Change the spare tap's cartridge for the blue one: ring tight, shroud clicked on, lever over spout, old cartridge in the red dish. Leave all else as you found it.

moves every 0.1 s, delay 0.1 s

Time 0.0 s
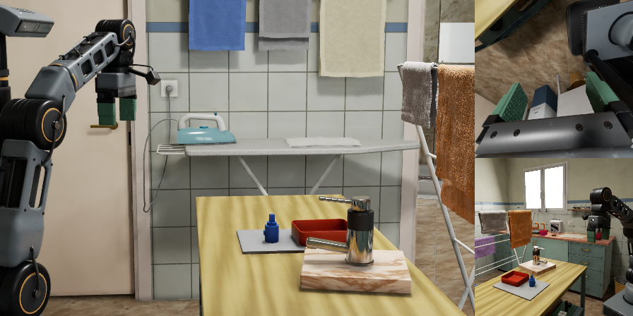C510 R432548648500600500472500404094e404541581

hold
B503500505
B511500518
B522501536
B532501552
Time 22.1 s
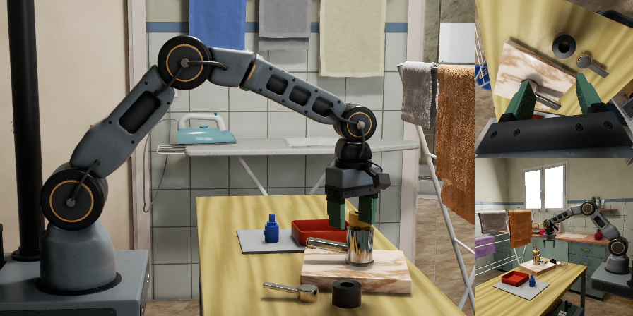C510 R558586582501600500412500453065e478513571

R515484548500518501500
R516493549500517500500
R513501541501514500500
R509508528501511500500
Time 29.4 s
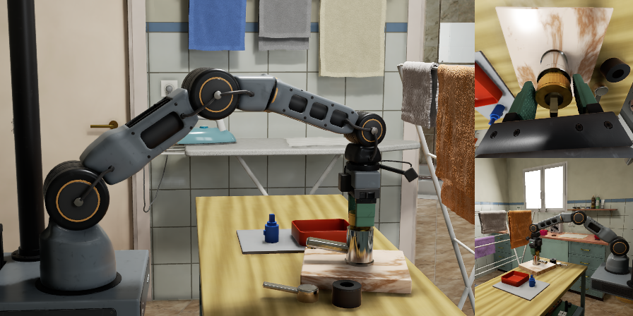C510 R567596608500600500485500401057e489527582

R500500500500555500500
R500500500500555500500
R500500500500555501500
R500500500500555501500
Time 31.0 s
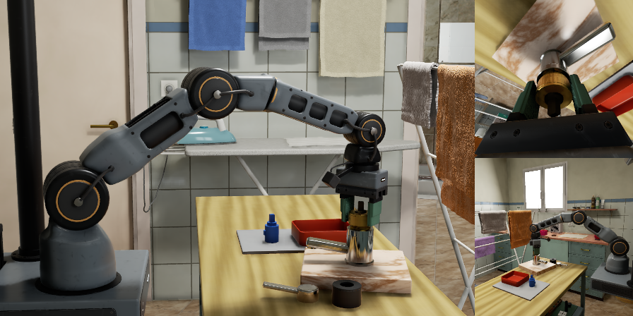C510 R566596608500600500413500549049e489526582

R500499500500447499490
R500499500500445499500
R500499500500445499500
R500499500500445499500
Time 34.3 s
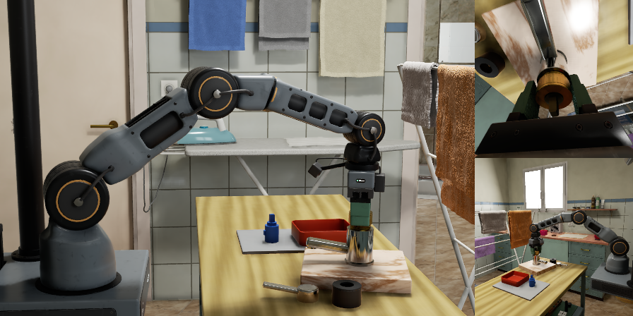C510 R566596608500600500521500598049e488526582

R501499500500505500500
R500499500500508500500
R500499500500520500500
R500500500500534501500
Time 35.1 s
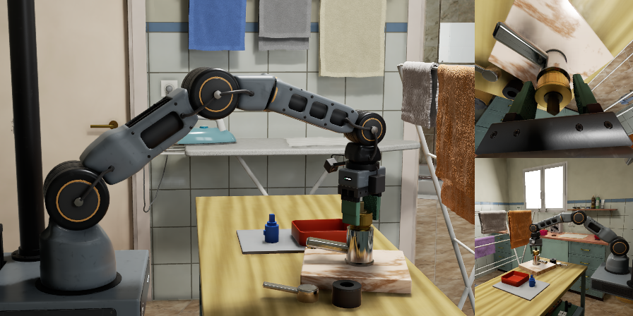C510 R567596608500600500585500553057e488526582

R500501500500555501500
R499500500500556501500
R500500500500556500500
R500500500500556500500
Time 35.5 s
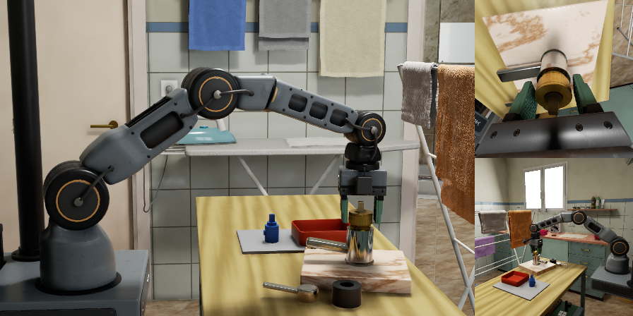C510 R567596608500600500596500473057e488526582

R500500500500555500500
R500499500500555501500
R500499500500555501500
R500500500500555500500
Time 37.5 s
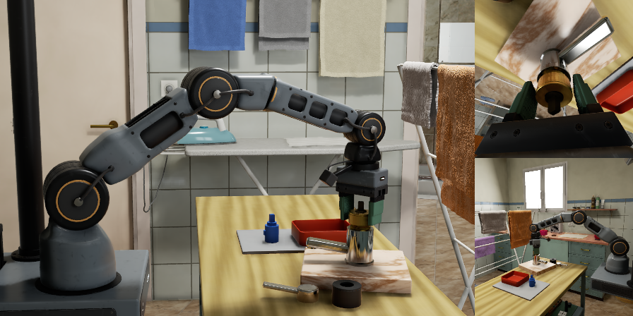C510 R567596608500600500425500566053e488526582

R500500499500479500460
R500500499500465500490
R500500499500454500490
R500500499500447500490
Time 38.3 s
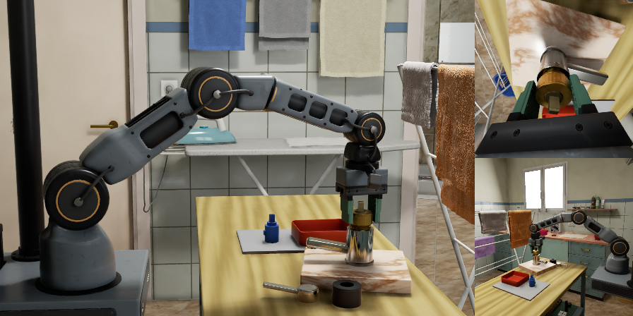C510 R566596608500600500411500454049e488526582

R501500499500445500500
R501500500500444499500
R501500500500444499500
R501500500500444500500
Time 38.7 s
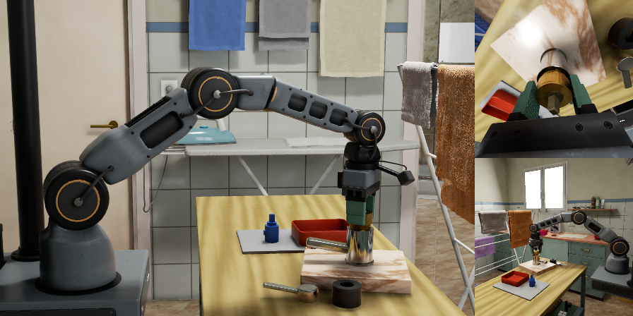C510 R566596608500600500474500403048e488526582

R501500500500445500500
R501500500501445500500
R501500500501444500500
R501500500501444500500
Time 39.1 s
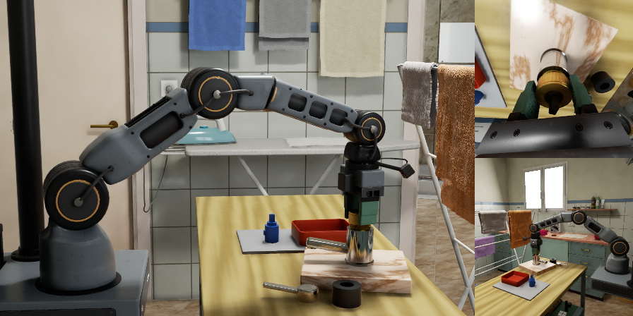C510 R566596608500600500553500415048e488526582

R501500500501444500500
R501500500501445500500
R501500501501445500500
R501500501501445500500
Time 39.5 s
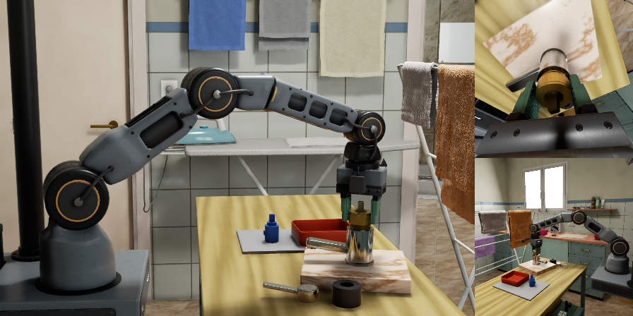C510 R566596608500600500598500482048e488526582

R500500501501444500500
R500500501501444500500
R500500500501445500500
R500500500501445500500
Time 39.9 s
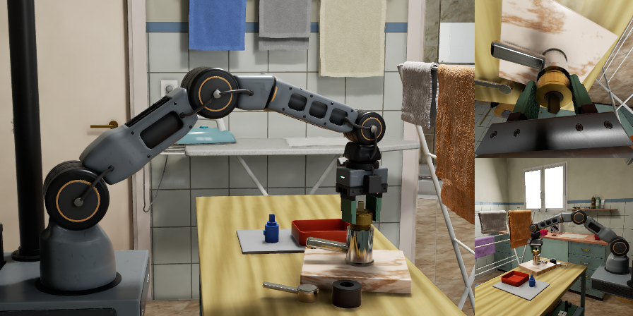C510 R567596608500600500580500561048e488526582

R500500500500449500500
R500500500500458500500
R500500500501475500500
hold
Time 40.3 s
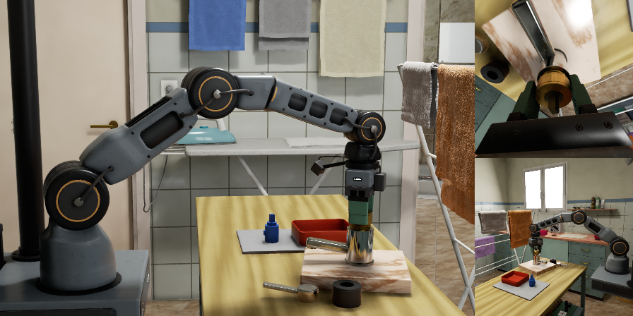C510 R567596608500600500524500597048e488526582

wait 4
R500501500
hold
hold
R500501500500501500510
R500501500500503500508
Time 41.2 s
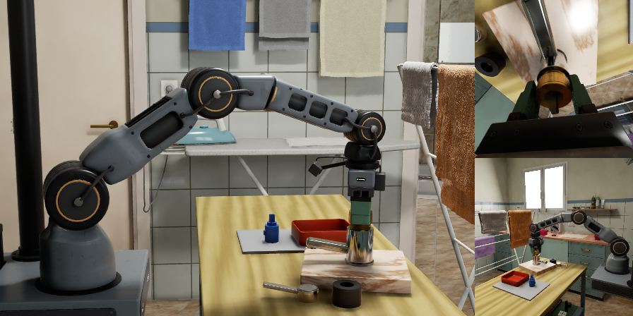C510 R567596608500600500521500598048e488526582

R500501500501505500500
R500501500500508500500
R500500500500520500500
R500500500500534500500
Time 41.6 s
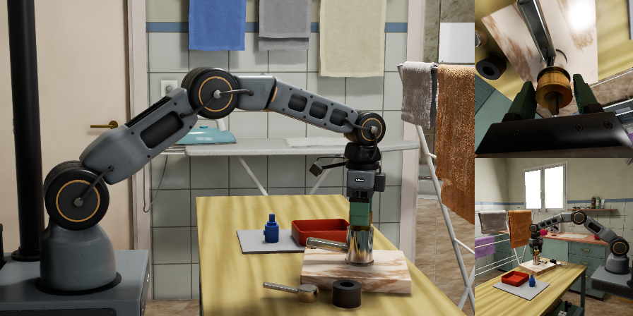C510 R567596608500600500531500595056e488526582

R500500500500545500500
R500500500500552500500
R500499500500555500500
R500499500500555500500
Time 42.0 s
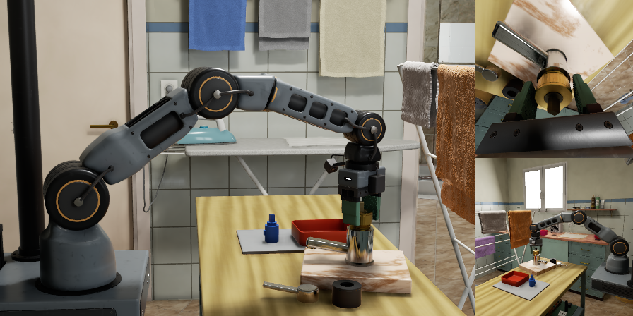C510 R567596608500600500585500553056e488526582

R500500500500555500500
R500500500500555500500
R500500500500555501500
R500500500501556500500
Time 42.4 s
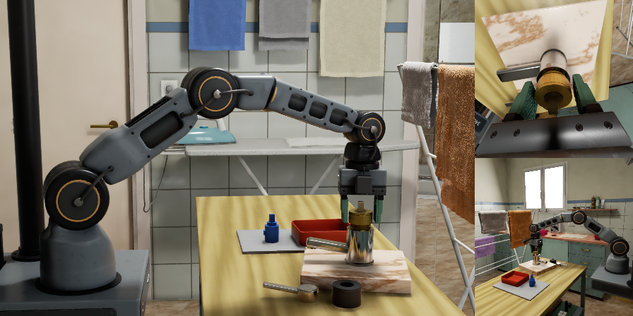C510 R567596608500600500596500474056e489527582

R500500499500555500500
R499500499500555500500
R500500500500556500500
R500500500500556500500
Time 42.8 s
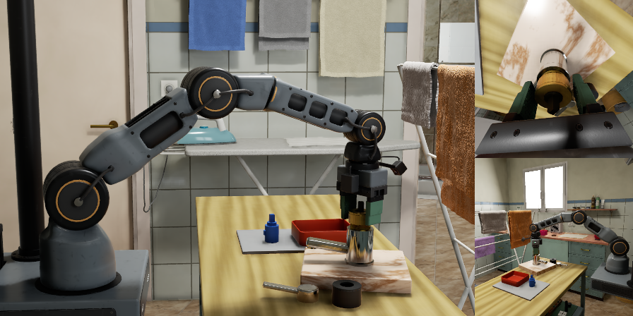C510 R566596608500600500546500411056e488526582

R500500500500555501500
R500500500500555501500
R500500500500555500500
R500500500500555500500
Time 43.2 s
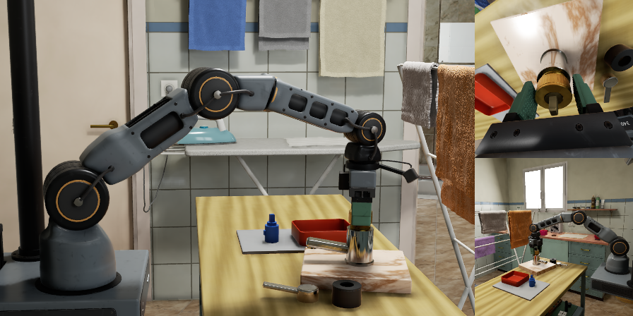C510 R567596608499600500466500406056e489526582

R500500500500555500500
R500500500500556500500
R500500500500556500500
R500500500500555500500
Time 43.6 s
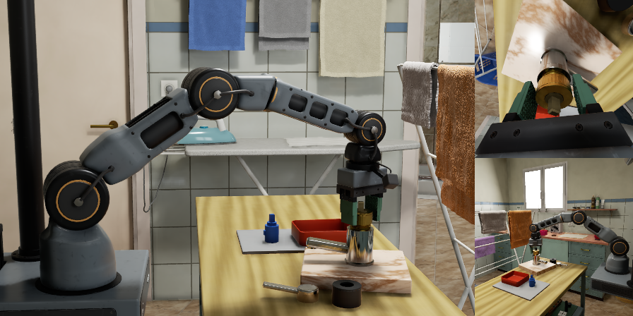C510 R567596608500600500407500462056e489526582

R500500500500555500500
R500500500500554500500
R500499500500549500500
R500500500500541500460
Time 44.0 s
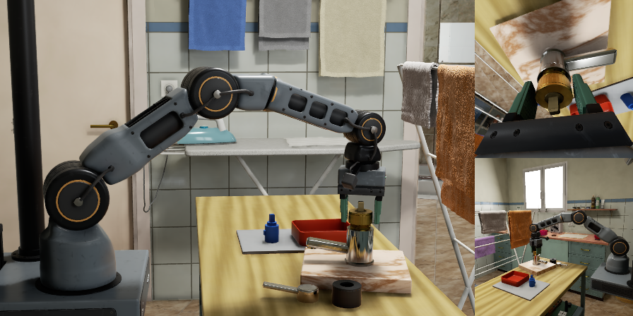C510 R567596608500600500409500540056e488526582

R500500500500525500460
R500500500500509500460
R500500500500500500460
R500500499500494500490
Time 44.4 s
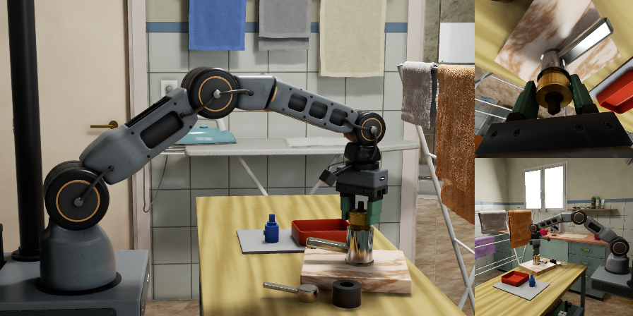C510 R567596608500600500425500566049e488526582

R500500499500484500490
R500500499500472500490
R500500500500459500500
R500500500500450500500
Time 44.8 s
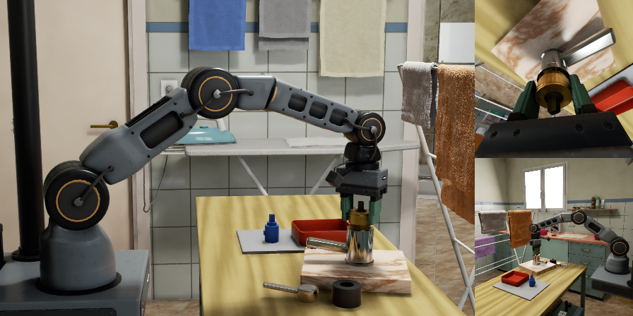C510 R567596608500600500408500540048e488526582

R500500500500446500500
R500500500500445500500
R500500499500445499500
R500499499500445499500
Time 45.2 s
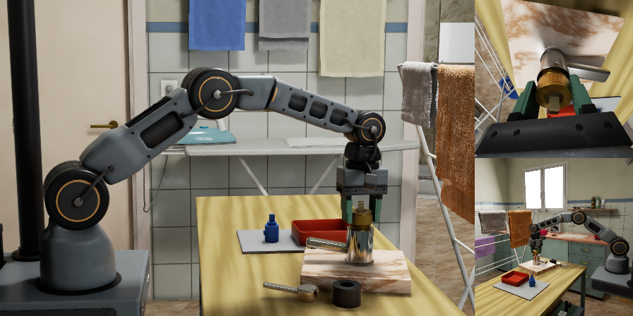C510 R566596608500600500407500462048e488526582

R500499499500445499500
R500499500500445499500
R500499500501445500500
R500499500501444500500
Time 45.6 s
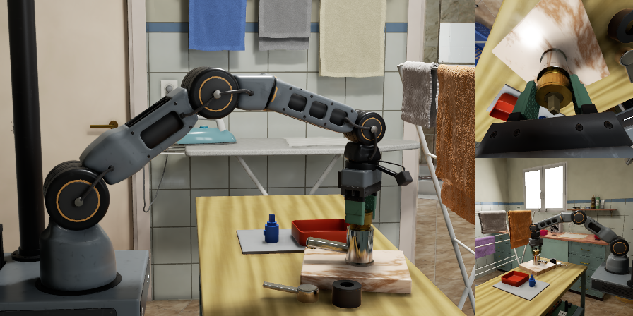C510 R566596608500600500464500407048e489526582

R501499500501444499500
R500499500501445500500
R500499500501446500500
R500499500501445500500
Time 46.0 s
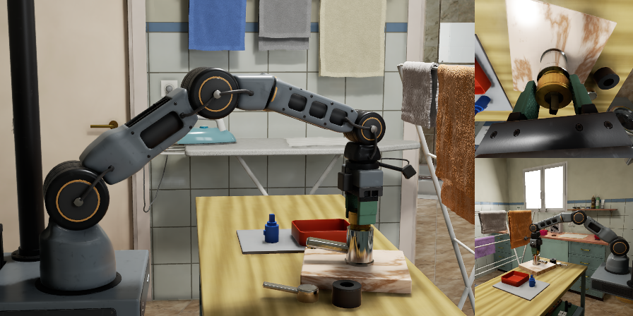C510 R566596608500600499545500410048e488526582

R500499500501444500500
R500499500501445500500
R500499500501445500500
R500499500501444500500
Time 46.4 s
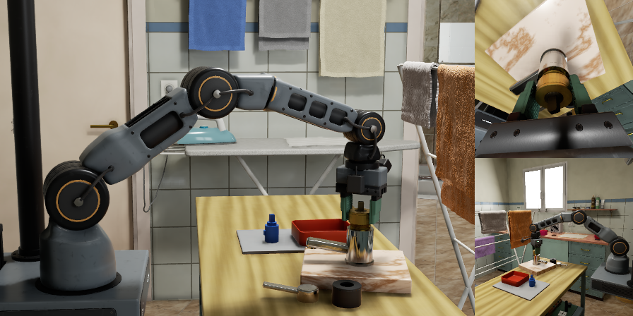C510 R567596608500600499596500472048e488526582

R500499500501444500500
R500499500501447500500
R500499500501455500500
R500499499500466500500
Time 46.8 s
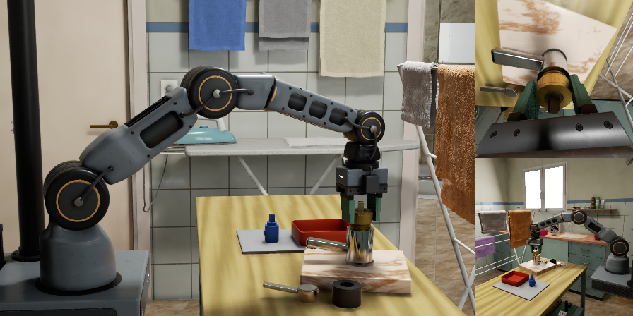C510 R567595608500600500587500549048e488526582

R500498500499481500500
R500497500
R500498500500499500500
hold
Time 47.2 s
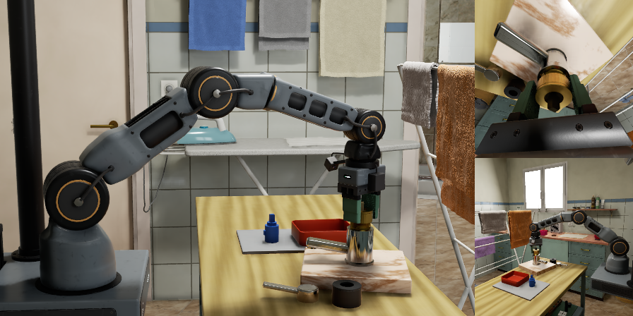C510 R567595608500600500573500568048e488526582

hold
R500492500
R500482500
R500472500
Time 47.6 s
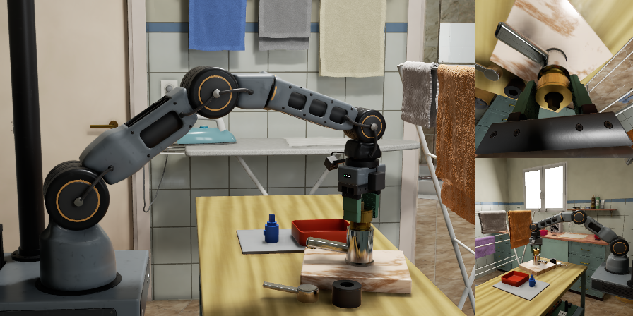C510 R567592608500600500573500568048e488525582

R500467498500501500500
R502473491500507500500
R504483482500513500500
R507493473500516500500
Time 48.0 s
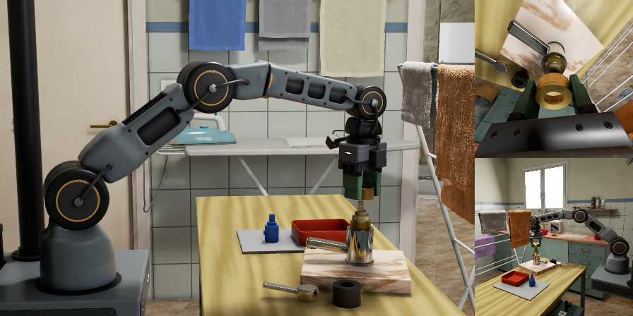C510 R567581605500600500577500563048e487523580

R508499466500518500500
R508505463500518501500
R508510463500518500500
R508515465500519500500
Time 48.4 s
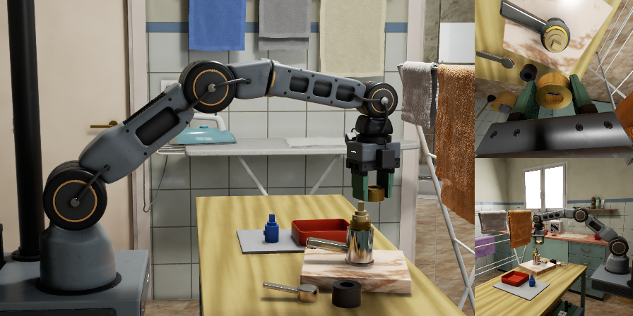C510 R571581591500600500591500541048e488523573

R507519468500519500500
R507524471500519500500
R506527473499519500500
R505530476499519500500
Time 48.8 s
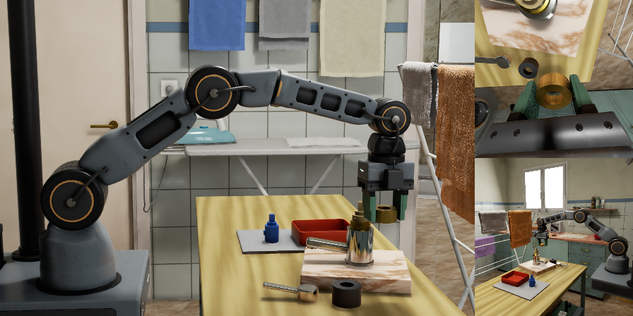C510 R574590577500600500599500513048e491527568

R504532480500519500500
R504534484500519500500
R503536488500519500500
R502537491500518500500
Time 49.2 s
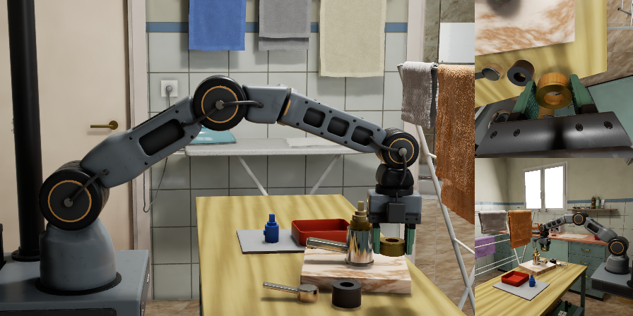C510 R576605569500600500599500484048e495532565

R501536494500517499500
R501532496500517499500
R500527498500515500500
R500519500500509500500
